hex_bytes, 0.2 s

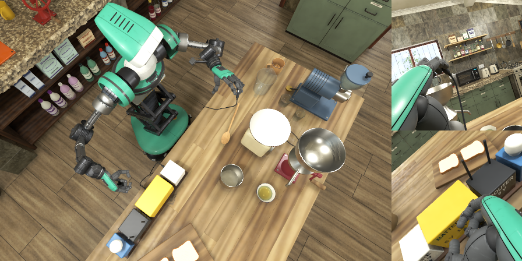R -297 1096 188, 78 53 32, 15 34 -93, 10, tips 17 29 106, 17 65 108, 7 44 74, -10 40 66, -21 39 59. L 136 902 532, 17 61 -77, -51 73 46, 96, tips 15 36 106, 22 -130 107, 3 -131 108, -13 -131 104, -31 -125 83. Base. Camera 2203, 1 93 37, 100 -1 0

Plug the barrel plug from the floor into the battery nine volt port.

800800800800800800E4280080080080080080080080080080080080080080080096E68A8898847548B0000800800800800800800800800800800800800800800800800800800
